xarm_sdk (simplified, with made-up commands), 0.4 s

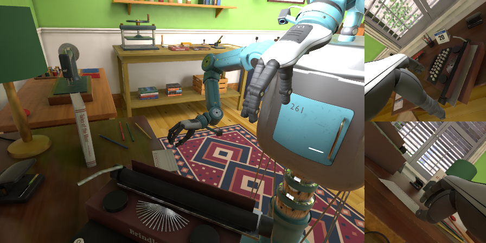R 380 -375 860, 67 -8 -74, 73 -10 67, 20, tips 15 30 124, 21 64 126, 4 64 125. L 471 39 1196, 0 0 -100, -100 0 0, 96, tips 15 12 123, 21 -106 124, 4 -106 125. Camera 812 222 1336, -55 -70 -45, -80 60 3
right.set_servo_cartesian([379.7, -375.4, 860.3, 137.6, -0.3, 82.5])
right.set_gripper_position(173)
right.move_thumb(14.8, 29.8, 124.0)
right.move_index(20.9, 64.3, 125.6)
right.move_middle(4.1, 64.4, 125.2)
left.set_servo_cartesian([471.0, 38.9, 1196.5, 179.9, 0.0, -90.0])
left.set_gripper_position(850)
left.move_thumb(15.2, 12.0, 123.1)
left.move_index(21.2, -105.7, 124.2)
left.move_middle(4.1, -106.2, 125.3)

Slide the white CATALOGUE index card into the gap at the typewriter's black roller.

right.set_servo_cartesian([386.9, -338.1, 846.5, 120.7, -2.6, 81.7])
right.set_gripper_position(170)
right.move_thumb(14.7, 29.8, 124.0)
right.move_index(20.7, 64.3, 124.8)
right.move_middle(4.2, 64.5, 125.3)
left.set_servo_cartesian([471.0, 39.0, 1196.4, 179.9, 0.0, -90.0])
